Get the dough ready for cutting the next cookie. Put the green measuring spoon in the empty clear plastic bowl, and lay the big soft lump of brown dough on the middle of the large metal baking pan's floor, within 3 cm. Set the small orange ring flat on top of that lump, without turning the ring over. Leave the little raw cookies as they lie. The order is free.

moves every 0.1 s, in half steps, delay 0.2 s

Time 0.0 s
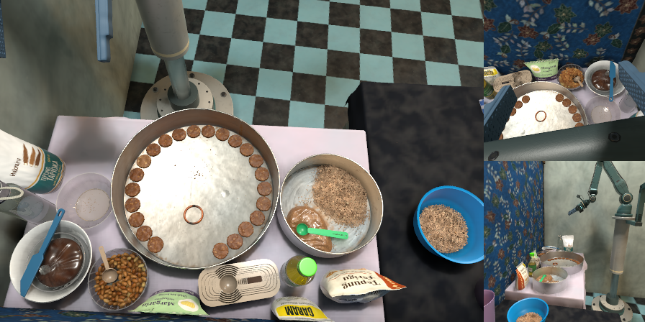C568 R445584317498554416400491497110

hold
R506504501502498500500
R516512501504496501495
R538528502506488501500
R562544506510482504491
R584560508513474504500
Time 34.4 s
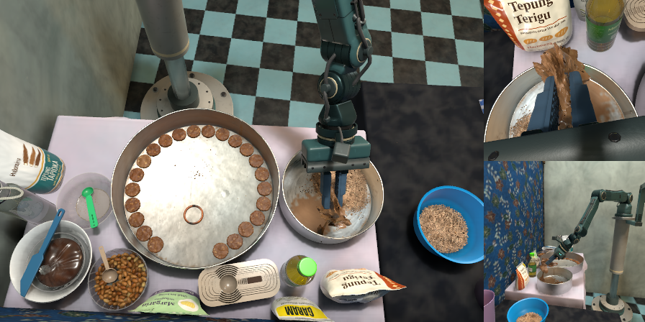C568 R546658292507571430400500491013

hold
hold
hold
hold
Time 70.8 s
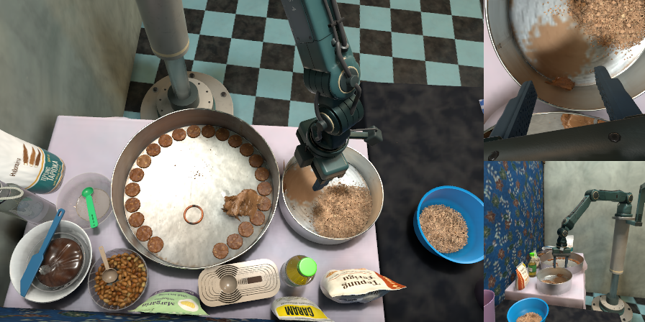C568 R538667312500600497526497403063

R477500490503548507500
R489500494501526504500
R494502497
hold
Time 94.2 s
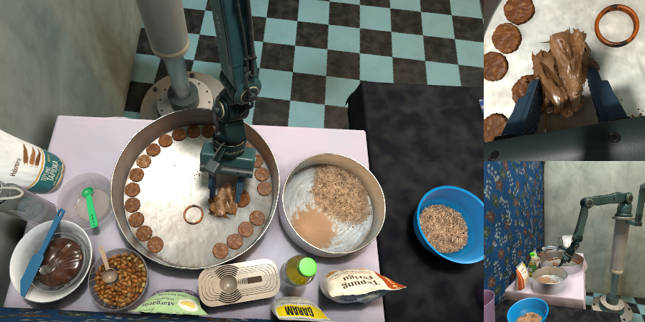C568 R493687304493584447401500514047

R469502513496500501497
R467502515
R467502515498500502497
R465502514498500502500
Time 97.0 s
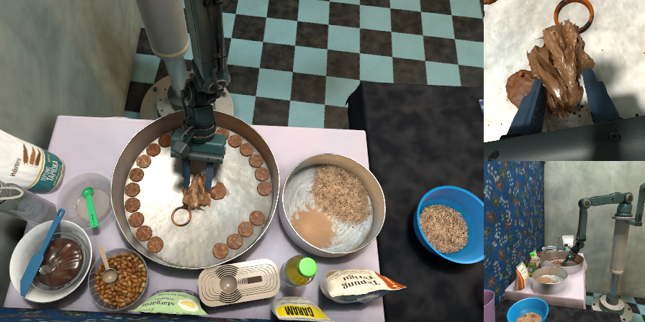C568 R478687311492581441401500514039

hold
hold
hold
hold
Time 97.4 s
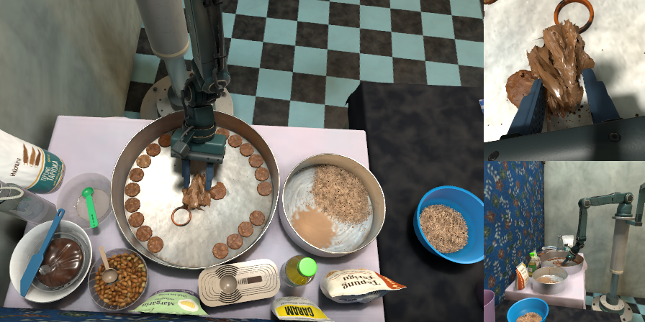C568 R478687311492581441401500514039

hold
hold
hold
hold
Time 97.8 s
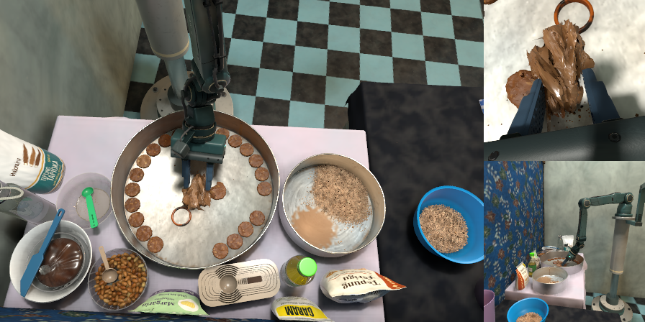C568 R478687311492581441401500514039

hold
hold
hold
hold
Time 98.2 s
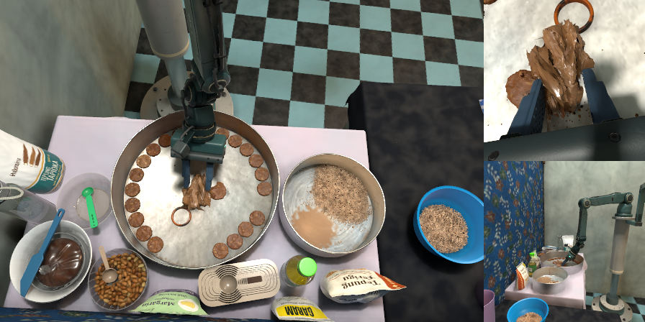C568 R478687311492581441401500514039

hold
hold
hold
hold
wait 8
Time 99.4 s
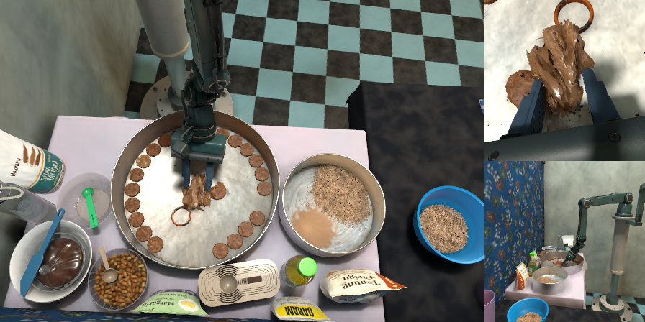C568 R478687311492581441401500514039

hold
hold
hold
hold
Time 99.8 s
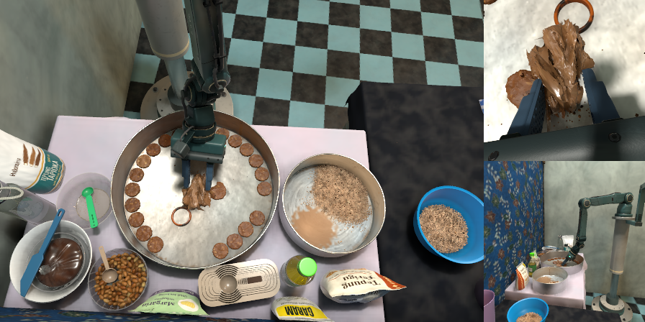C568 R478687311492581441401500514039

hold
hold
hold
hold
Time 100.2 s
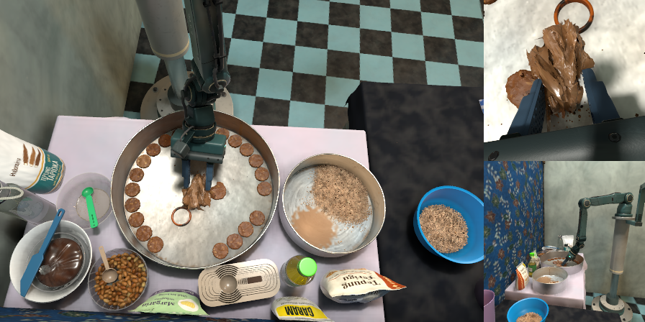C568 R478687311492581441401500514039

hold
hold
R500502500502500500511
hold
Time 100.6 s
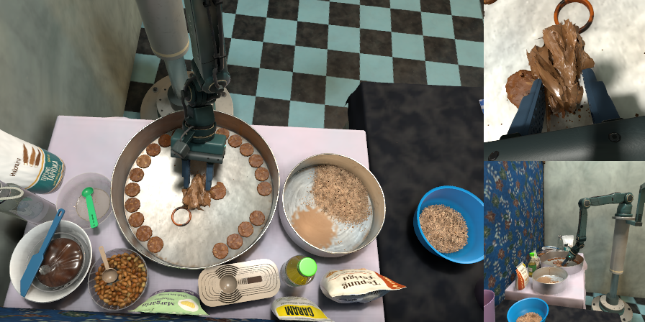C568 R478687311492581441401500514039

hold
hold
hold
hold
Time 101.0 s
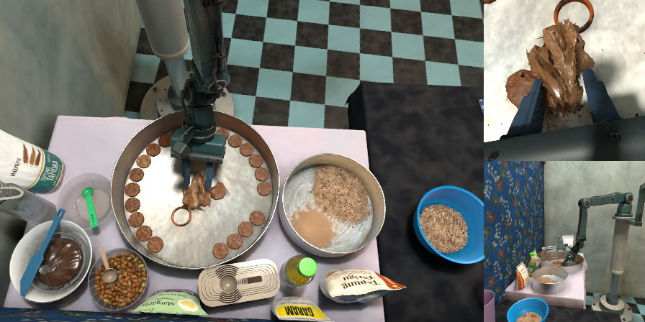C568 R478687311492581442401500514039

R500496500
R502488502
R501478506
R503466507
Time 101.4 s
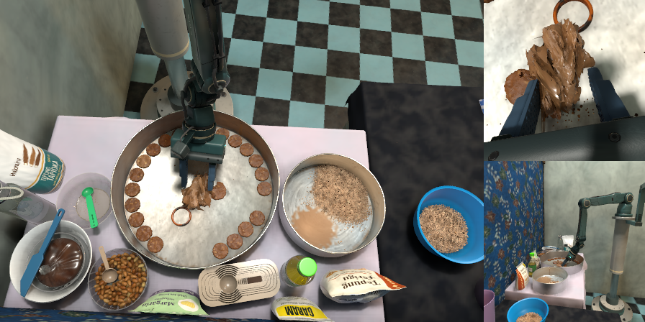C568 R478688311492581442401500514050

R501456508500504498500
R504446503504514490500
R506446501510528479495
R509460495515546468500
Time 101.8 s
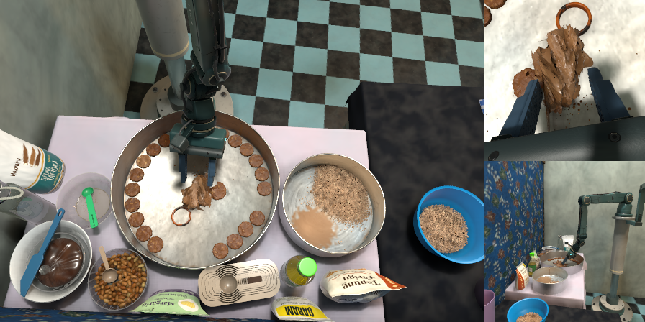C568 R478682312492581442401501514050

R511478494521562461492
R513492494523574457500
R515496494525580458494
R515498494527584460500
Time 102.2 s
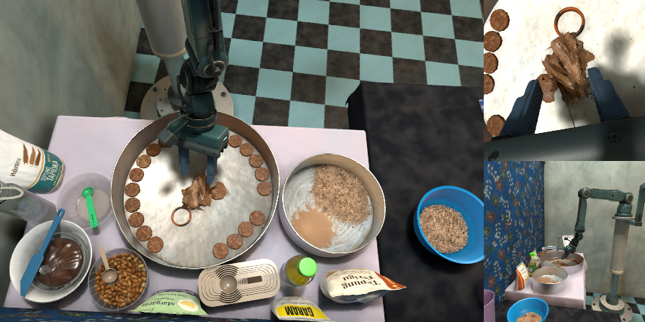C568 R480674312493587452410515541044

R517498493530590465496
R515500492532594469500
R517500493533594475497
R515500494530590481500
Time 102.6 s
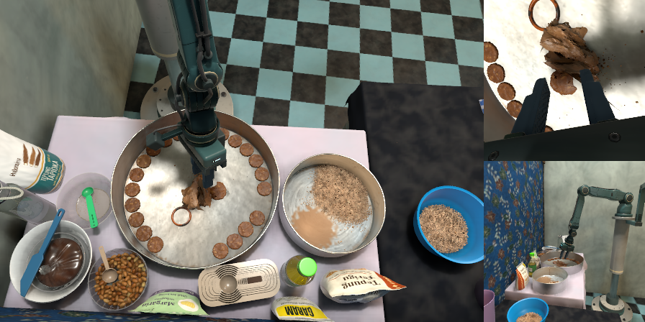C568 R482673311496596472452523585034

R515500496527580486500
R509500497522558491500
R504498499515538496500
R504500501506518499500
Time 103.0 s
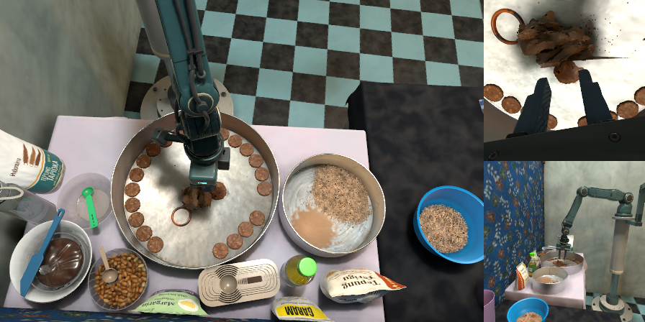C568 R486673310499600493511507599031

R502500500
hold
hold
hold
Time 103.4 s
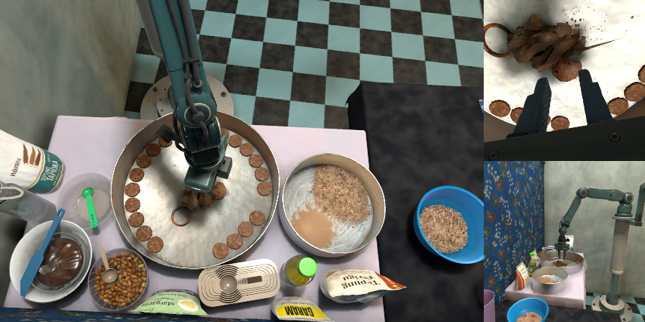C568 R486673309500600500528500596031

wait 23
R500502500500500500508
R506510499500496500500
R511520498500490500523
R517532497500486500500
R519538497500484500510
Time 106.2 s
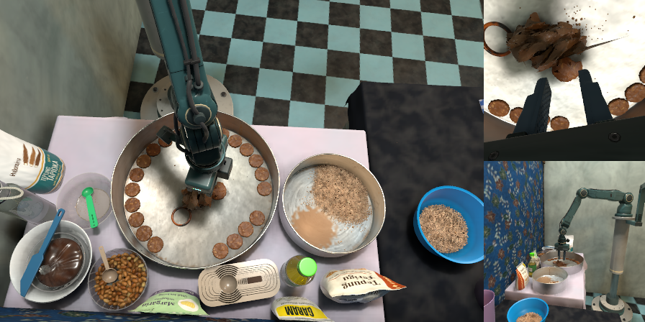C568 R487674309500600500526500597037

R516542499500486500500
R511540498500490500500
R504538499
R502536498
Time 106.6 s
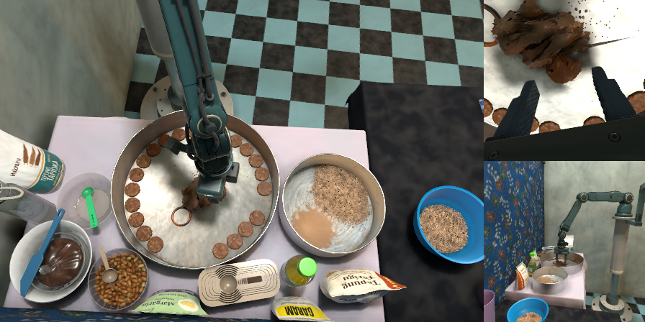C568 R490681309500600500517500599058

R500532500
R500526500
R500514500
R500506500
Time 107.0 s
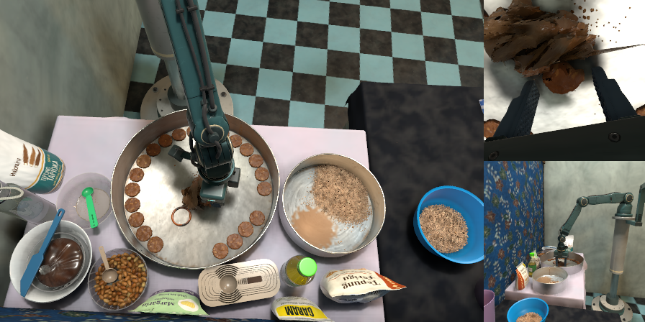C568 R491688309500600500515500599058

hold
R500500500500500500493
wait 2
R502500500
hold
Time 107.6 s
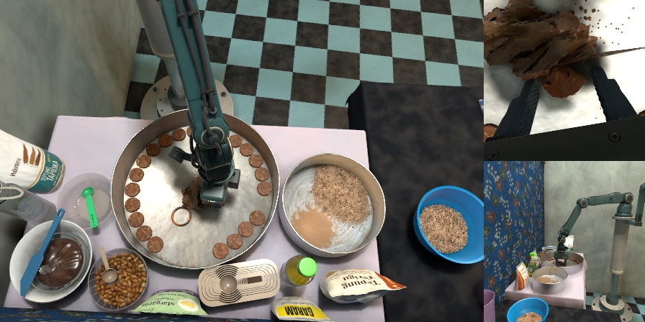C568 R491689309500600500515500599058

hold
R500500500500500500494
hold
R500500500500500500497
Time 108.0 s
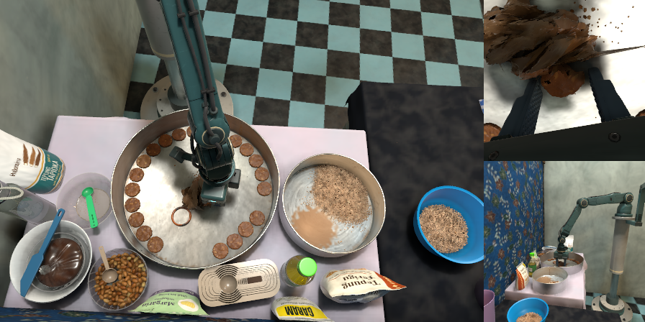C568 R491689309500600500515500599045

hold
hold
hold
hold
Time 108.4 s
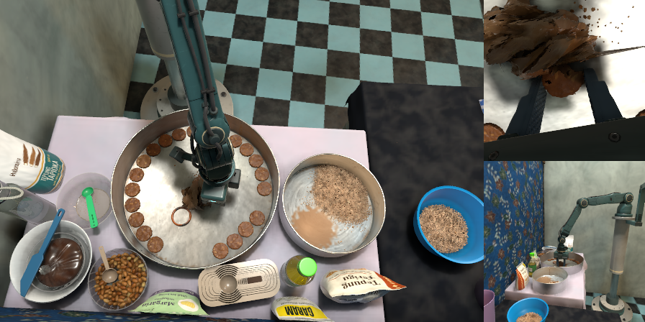C568 R491689309500600500515500599042

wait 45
R502500500500500500496
hold
hold
hold
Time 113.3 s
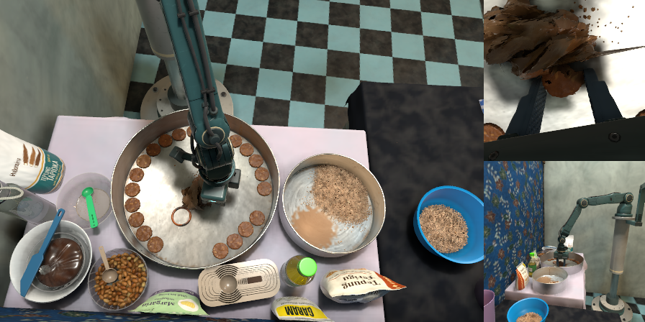C568 R491689309500600500515500599042

hold
hold
hold
R505500497
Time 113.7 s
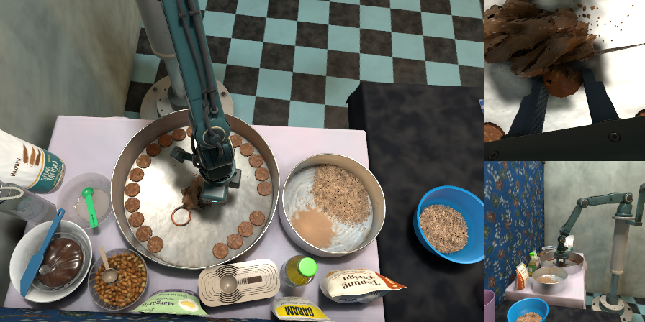C568 R491689309500600500515500599038

R509500495
R515500494
R515500494
R517500493
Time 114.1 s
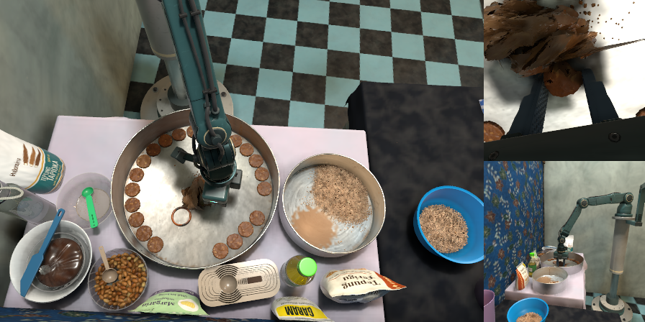C568 R492689308500600500515500599038

R515500494
R517500493
R519500493
R524500492
